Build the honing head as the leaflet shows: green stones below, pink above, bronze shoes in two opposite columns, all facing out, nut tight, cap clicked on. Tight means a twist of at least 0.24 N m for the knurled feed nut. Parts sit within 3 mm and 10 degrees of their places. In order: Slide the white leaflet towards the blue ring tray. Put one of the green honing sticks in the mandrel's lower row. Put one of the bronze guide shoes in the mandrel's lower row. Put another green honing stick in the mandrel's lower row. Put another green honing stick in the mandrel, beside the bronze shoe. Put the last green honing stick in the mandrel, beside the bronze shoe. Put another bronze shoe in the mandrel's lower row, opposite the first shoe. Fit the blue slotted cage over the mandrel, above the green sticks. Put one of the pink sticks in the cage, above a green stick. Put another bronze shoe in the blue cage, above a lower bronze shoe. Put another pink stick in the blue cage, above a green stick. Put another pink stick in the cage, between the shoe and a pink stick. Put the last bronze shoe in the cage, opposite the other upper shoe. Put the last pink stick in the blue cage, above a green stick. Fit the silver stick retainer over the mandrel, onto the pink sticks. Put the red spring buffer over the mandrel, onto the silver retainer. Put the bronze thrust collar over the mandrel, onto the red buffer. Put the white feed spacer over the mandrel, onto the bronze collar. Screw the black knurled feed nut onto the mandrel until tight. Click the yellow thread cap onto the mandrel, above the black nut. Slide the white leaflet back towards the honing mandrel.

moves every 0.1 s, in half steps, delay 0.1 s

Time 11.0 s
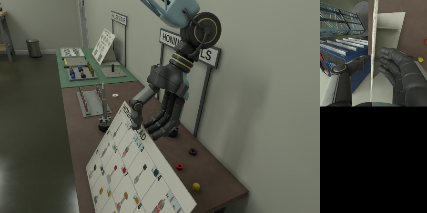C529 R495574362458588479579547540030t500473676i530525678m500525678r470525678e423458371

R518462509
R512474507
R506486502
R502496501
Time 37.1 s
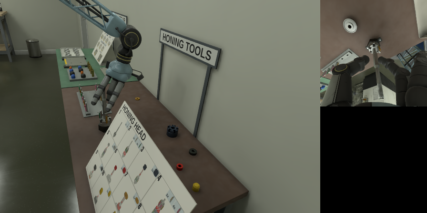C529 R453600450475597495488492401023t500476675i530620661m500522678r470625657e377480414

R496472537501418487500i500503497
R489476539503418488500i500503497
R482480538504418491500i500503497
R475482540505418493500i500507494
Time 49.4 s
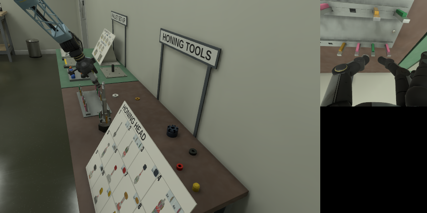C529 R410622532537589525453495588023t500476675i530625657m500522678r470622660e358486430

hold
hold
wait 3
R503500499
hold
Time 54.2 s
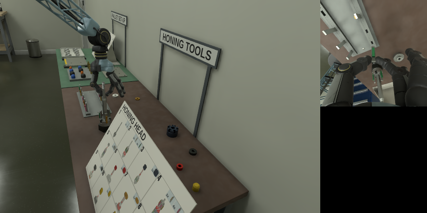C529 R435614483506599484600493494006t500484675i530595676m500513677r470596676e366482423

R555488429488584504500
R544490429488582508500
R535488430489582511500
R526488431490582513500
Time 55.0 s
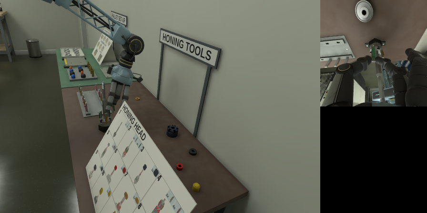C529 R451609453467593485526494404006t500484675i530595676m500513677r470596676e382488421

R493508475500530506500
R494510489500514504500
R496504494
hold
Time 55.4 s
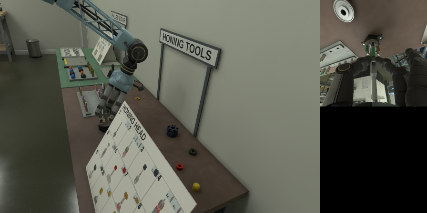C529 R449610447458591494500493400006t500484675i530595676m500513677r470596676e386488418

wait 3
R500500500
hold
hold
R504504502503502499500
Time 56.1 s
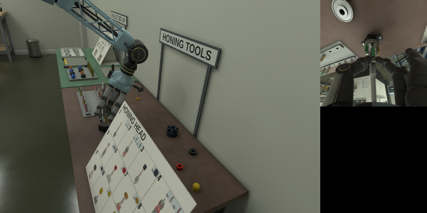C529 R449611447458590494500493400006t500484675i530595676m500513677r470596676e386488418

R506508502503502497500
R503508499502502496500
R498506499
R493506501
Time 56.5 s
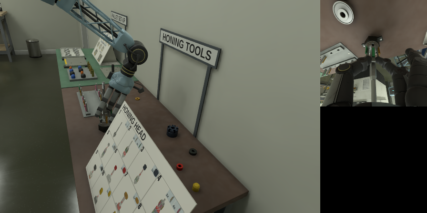C529 R450612447459591496498495400006t500484675i530595676m500513677r470596676e386488418

R493510501
R496510500
R500506500
hold
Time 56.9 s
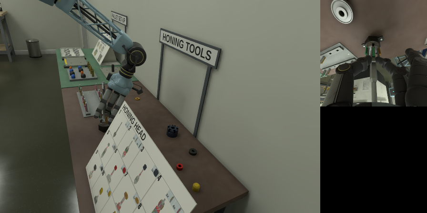C529 R449614447459591496498495400006t500484675i530595676m500513677r470596676e385488418

hold
hold
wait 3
R500504500t500508497m500488495
R500506500t500503499m500496499
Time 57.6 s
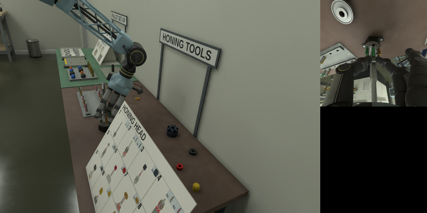C529 R449614447459591496498495400006t500484675i530595676m500513677r470596676e386488418

R500508500t500499500m500501500
R498506499
R498506499500500500500t500498500
Rt500497501m500499499
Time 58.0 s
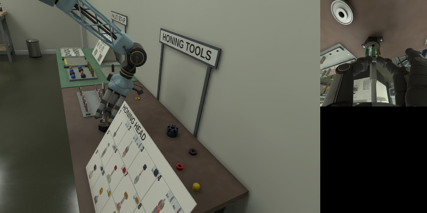C529 R449614447459591496498495400009t500485674i530595676m500517678r470596676e386488419

Rt500494501m500501499
Rt500491501i500510495m500505499r500509495
Rt500489502i500519489m500506500r500517490
Rt500488502i500520488r500517490
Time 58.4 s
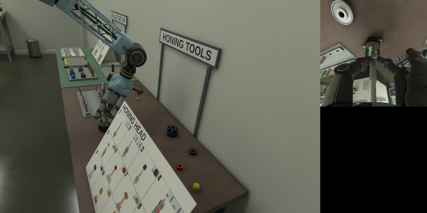C529 R450614447459591497498495400014t500482674i530600674m500519677r470600674e386488418

Rt500488503i500518488m500502501r500516489
R497504503t500488503i500511492r500513490
Rt500493502i500508494r500510492
Rt500502500
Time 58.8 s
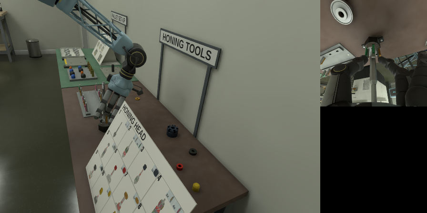C529 R449615447459591496498495400027t500472676i530620661m500523678r470618663e386488419

Rt500505500i500503497r500503497
R502492501i500501499
R502480501t500504500i500501499r500501499
R506472507501492498500i500504497
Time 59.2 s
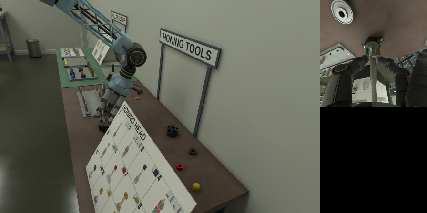C529 R449614447459591496498495400025t500474676i530622659m500522678r470624657e386488419

R510470517500478496500i500503497
R508476533499460491500
R499486549502442486500
R490496563504430484500
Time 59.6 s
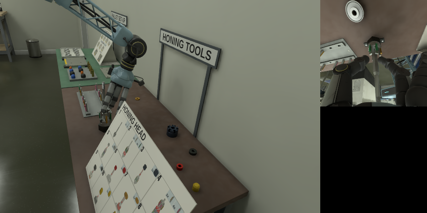C529 R451609451464593490514495401023t500476676i530625657m500522678r470625657e383487419

R484502567507424483500
R478506569509420484500
R470506568510418487500
R466506568509418489500
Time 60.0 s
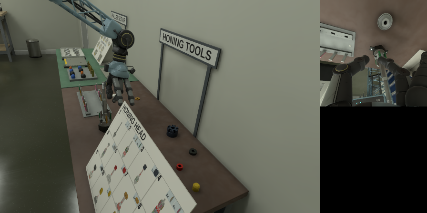C529 R448609466486597480570495429023t500476676i530625656m500522678r470624657e375486422

R461506568509418493500
R453506567509418495500
R447506567508418497500
R441506566504418500500
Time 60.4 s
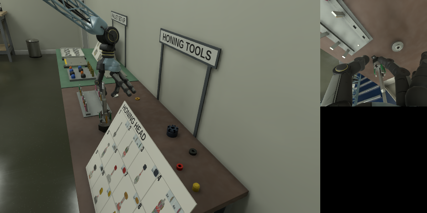C529 R439610481503598483598494483023t500476676i530625656m500522678r470624657e368483422

R438506568500418500500
R433508568496420498500
R427508567497420497500
R423510566495420496500
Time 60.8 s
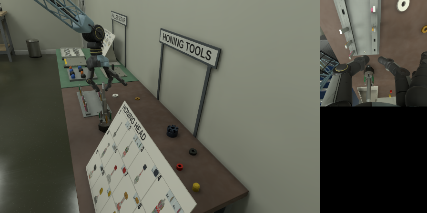C529 R425612496513598487589494544023t500476676i530625656m500522678r470624657e363482423

R424510564492420493500
R423512566491420490500
R422512565493420486500
R422514563495420485500
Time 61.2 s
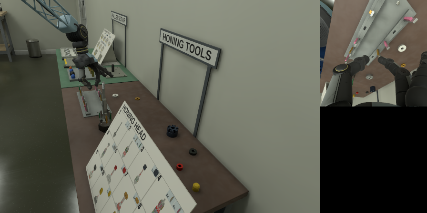C529 R409614510525597493547494588023t500476676i530625656m500522678r470624657e357482426

R421514561498422484500
R427514557500428483500
R432514550500434483500
R441516545502440486500
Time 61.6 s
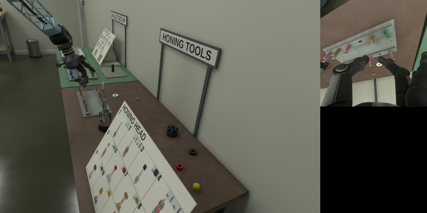C529 R393617524536593509490494599023t500476676i530625656m500522678r470624657e348483428

R450518538505450489500
R463516528506462491500
R476514516504476495500
R488510508503488497500
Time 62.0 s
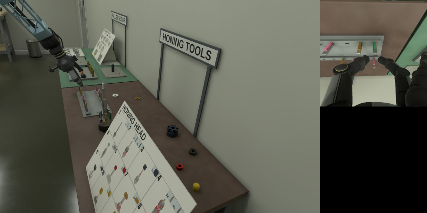C529 R383621531538590524456495590023t500476676i530625656m500522678r470624657e342483429

hold
hold
R503500499500500500500
hold
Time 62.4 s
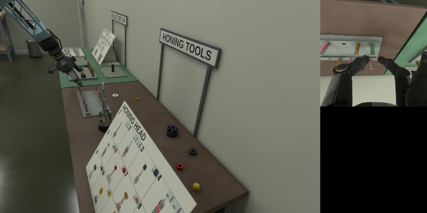C529 R382622532538589526453494588023t500476676i530625656m500522678r470624657e341483430

R500500500
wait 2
R501508498
R499514497t500503500m500498500
R499518497t500506500m500494500
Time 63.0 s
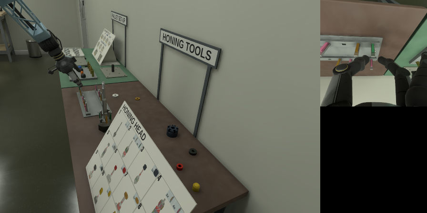C529 R382623532538589526453494588023t500476676i530625656m500522678r470624657e341483430

R499518497
R500514500t500506500m500494500
R500508500t500506500m500494500
R500504500t500506500m500494500
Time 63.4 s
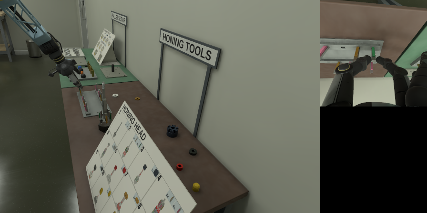C529 R382627532538589526453494588011t500482676i530625656m500516678r470624657e340485432

Rt500503499i500499501m500496498
Rt500506497i500495504m500489495r500496504
Rt500510495i500493506m500483492r500493506
Rt500508496i500495504m500486494r500495504
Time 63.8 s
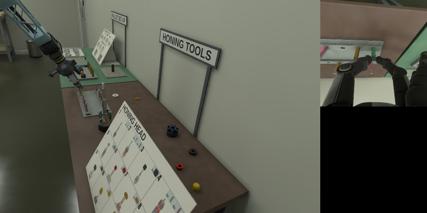C529 R382627532538589526453494588007t500484676i530623659m500515678r470623658e340485432

Rt500502500i500502499m500496499r500501499
R500498500t500499501i500505496m500501501r500506495
Rt500499501m500502501
Rt500499500i500502498
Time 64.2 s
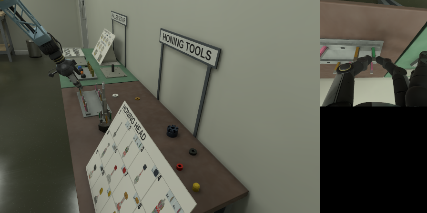C529 R382627532538589526453494588009t500483677i530623658m500516679r470623658e340485432

Rt500499500m500501500
Rt500496500m500503500
Rt500494499m500505499
Rt500496499m500503499
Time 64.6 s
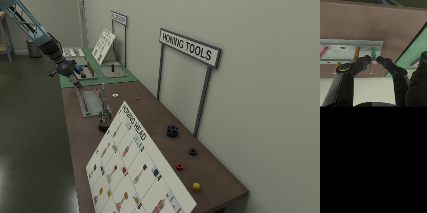C529 R382627532538589526453494588014t500481677i530624657m500518679r470625657e340485432

Rm500501499
hold
hold
R500500500499500502500
R502500501497500507500
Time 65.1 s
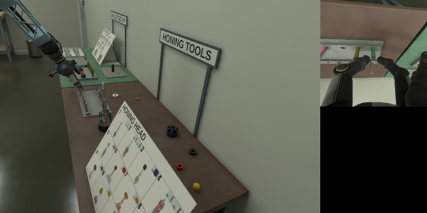C529 R382627532538589526453494588019t500478676i530625657m500520678r470625657e340485432

R504498500495500513500
R507498499492500514500
R503498499492500514500
R499500502495500511500
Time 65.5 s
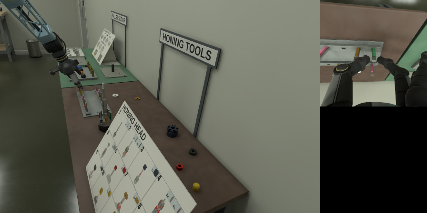C529 R382627532531592522454494588019t500478676i530625657m500520678r470625657e348485431

hold
hold
Rt500502500m500498500
Rt500505500m500495500
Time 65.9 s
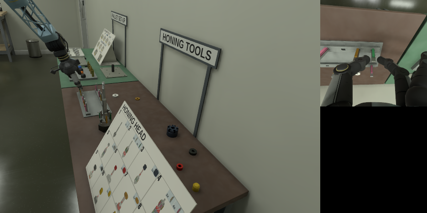C529 R382627532527594521454494588019t500478676i530625657m500520678r470625657e353486431

hold
Rt500505500m500495500
Rt500505500m500495500
Rt500501500m500499500
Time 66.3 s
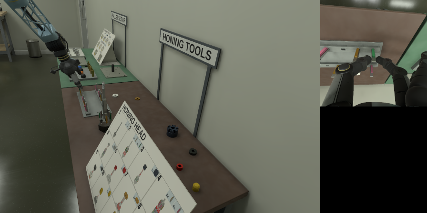C529 R382627532527594521454494588010t500482676i530625657m500516678r470625657e353486431

Rt500504498i500498502m500493497r500498501
Rt500508496i500493506m500486493r500495505
Rt500511495m500482492r500493506
Ri500492506r500492506
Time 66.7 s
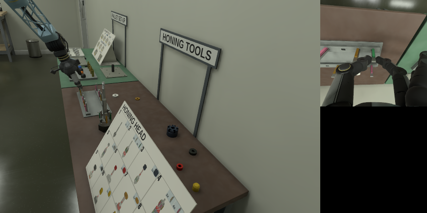C529 R382627532527594521454494588007t500484676i530621660m500514678r470622660e353486431

Rt500511496i500492506r500492506
Ri500492506r500492506
Ri500492505r500492505
Ri500492505r500492505
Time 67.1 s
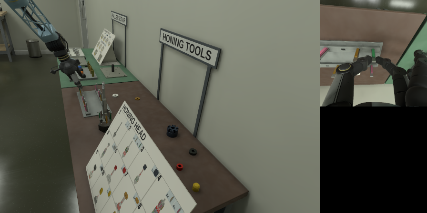C529 R382627532527594521454494588006t500484675i530613666m500514678r470613666e353486431

Ri500492505r500492505
R501498498i500492505r500492505
R501488498i500492505r500492504
R500476500
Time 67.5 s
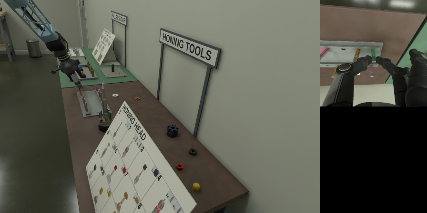C529 R382627532527594521454494588006t500484676i530602673m500514678r470602673e353486431

R498466499
R496462494i500499500r500496502
R492464473500498500500
R484468450499494502500
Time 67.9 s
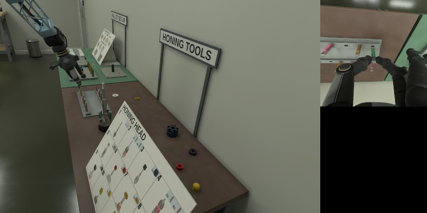C529 R381619531527594521454494588006t500484676i530598676m500514678r470597676e353483427

R476474421497492503500i500498500
R475478401496490505500
R487480389498488504500i500497501
R506480379499488502500
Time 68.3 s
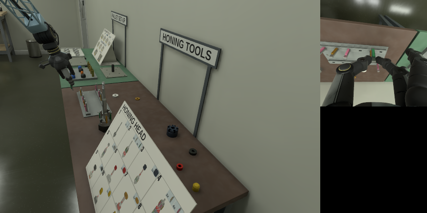C529 R377614513523595522448493585006t500484676i530596676m500514678r470595677e351473414

R525482376497488501500
R540482380497488501500
R555484386497488501500
R565486393500488500500
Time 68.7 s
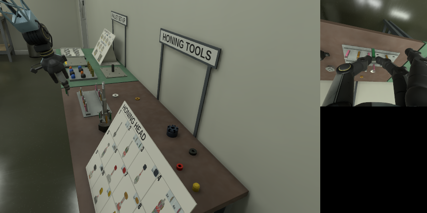C529 R383610487521595524440493580006t500484676i530594676m500514678r470595677e352462394

R568490407500488500500e500478435
R570492418498488499500e493484454
R567494430498486499500e500488463
R571494436498486499500e509492467
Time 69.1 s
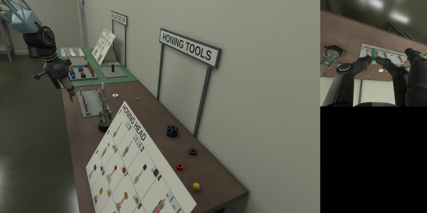C529 R397608467519595527432493573006t500484676i530594676m500514678r470594677e353456379

R572494441498488499500e513496473
R569498446498488499500e516498481
R570500451498486499500e520500489
R570500455498486499500e523502492
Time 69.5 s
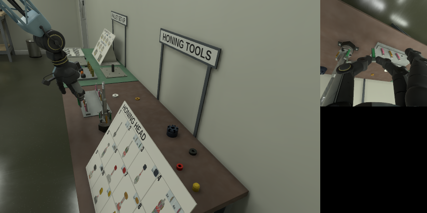C529 R410607456517595528426493567006t500484676i530594676m500514678r470594677e356455373

R571502458500486500500e526504495
R570504461500486500500e532508496
R566504466498486499500e537508494
R560506470498488499500e539508494
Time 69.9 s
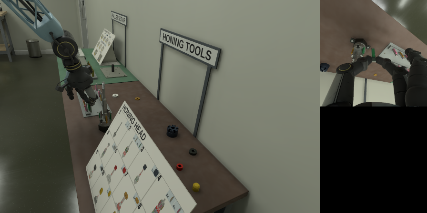C529 R426607447513595530419493559006t500484676i530594676m500514678r470594677e362456372

R553510476500490500500e539510499
R543512485500492500500
R528514494500494500500
R516512498
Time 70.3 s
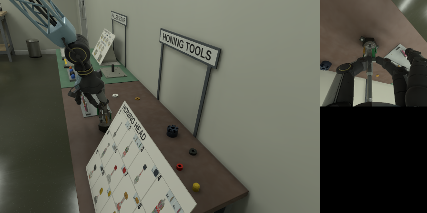C529 R438609442510595530415493551006t500484676i530594676m500514678r470594677e370458371

R507506499
hold
hold
hold
hold
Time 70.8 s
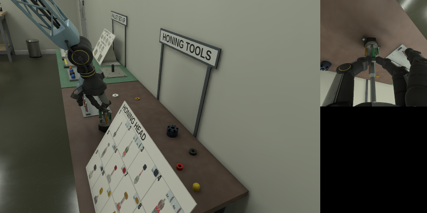C529 R439611442510595530414493551006t500484676i530594676m500514678r470594677e373459372

hold
R500500500500498500500
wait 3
R502506501497502501500
R506510500495502502500
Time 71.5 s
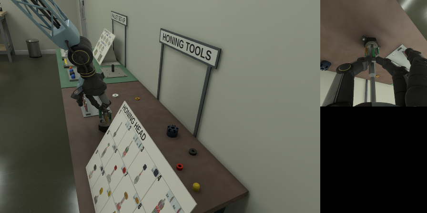C529 R439611442510595530414493550006t500484676i530594676m500514678r470594677e373459372

R506510502
R503504503
R502506505
R504510506
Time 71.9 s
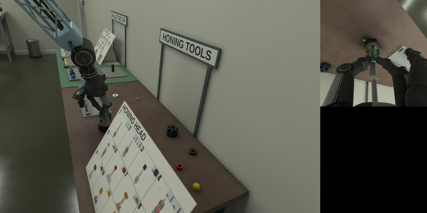C529 R440613442509596528414493551006t500484676i530594676m500514678r470594677e375460374

R503510503
R498508499
hold
hold
